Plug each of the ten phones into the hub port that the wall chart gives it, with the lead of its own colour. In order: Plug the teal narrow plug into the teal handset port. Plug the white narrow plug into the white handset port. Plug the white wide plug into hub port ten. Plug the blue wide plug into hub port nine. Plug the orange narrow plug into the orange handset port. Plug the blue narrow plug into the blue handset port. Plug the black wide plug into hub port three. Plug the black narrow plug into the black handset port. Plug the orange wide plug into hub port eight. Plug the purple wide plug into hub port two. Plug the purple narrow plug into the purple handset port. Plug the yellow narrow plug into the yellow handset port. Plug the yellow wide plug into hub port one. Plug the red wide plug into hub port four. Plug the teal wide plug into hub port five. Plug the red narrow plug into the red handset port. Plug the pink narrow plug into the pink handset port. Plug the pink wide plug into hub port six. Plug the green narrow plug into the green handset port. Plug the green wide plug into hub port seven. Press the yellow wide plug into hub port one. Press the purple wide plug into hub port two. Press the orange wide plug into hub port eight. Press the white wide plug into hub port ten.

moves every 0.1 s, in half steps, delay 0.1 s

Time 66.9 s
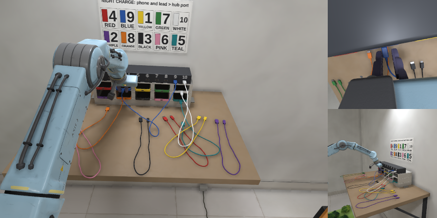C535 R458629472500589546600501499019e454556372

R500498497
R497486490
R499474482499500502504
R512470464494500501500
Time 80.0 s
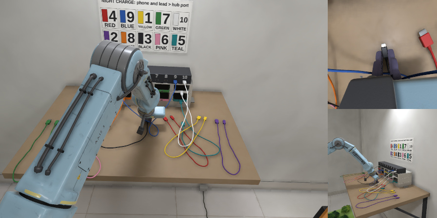C535 R488652448497588547600501504011e477552365

hold
R497490508
R493474520
R482454539500502500500
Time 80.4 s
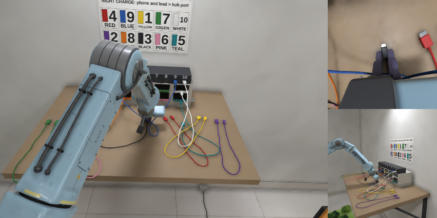C535 R487650449497588547600501504011e477552365

R472444556500506500500
R467454566500506500500
R470472562500504500500
R483494545
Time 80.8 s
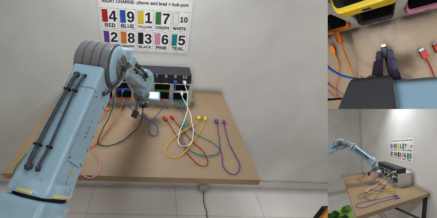C535 R482640462498588547600502500011e467553368

R493508525
R501510511
hold
hold
